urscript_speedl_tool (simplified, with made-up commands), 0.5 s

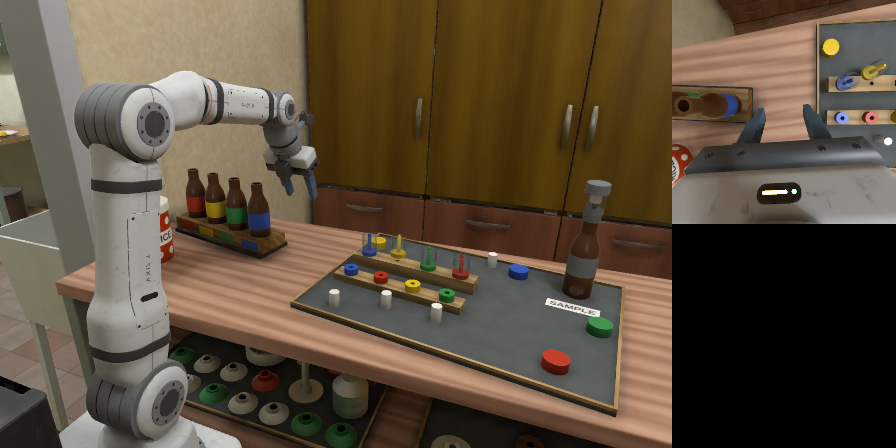R -85 344 1042, 18 91 38, 89 1 -46, 54. Base. Camera 1662, 0 38 93, 100 1 0

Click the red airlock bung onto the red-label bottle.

speedl(in_tool([-0.066, 0.221, 0.056, -0.02, -0.05, 0.04]), a=5)
rq_move(130)
set_base([0.000, 0.000, 0.000])
